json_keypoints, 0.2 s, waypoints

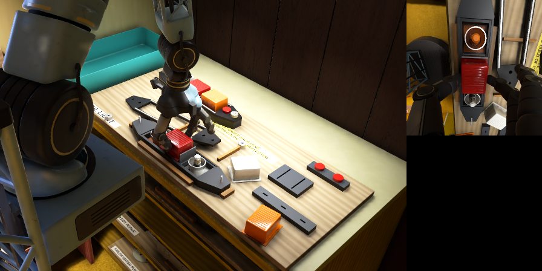R 502 105 87, 6 5 -100, 99 -13 5, 50, tips 0 -38 176, 30 96 176, 0 35 178, -30 98 175. Base. Camera -221 -559 827, 63 50 -60, 64 -76 4
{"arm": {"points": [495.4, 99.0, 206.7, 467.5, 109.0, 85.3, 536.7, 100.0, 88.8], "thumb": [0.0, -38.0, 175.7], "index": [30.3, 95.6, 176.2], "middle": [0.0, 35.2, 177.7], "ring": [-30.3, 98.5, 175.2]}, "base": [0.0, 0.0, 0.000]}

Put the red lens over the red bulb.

{"arm": {"points": [496.4, 106.5, 203.2, 475.3, 110.1, 82.0, 529.7, 103.1, 84.7], "thumb": [0.0, -24.2, 172.7], "index": [30.3, 95.5, 176.2], "middle": [0.0, 14.3, 172.5], "ring": [-30.3, 98.7, 175.1]}}
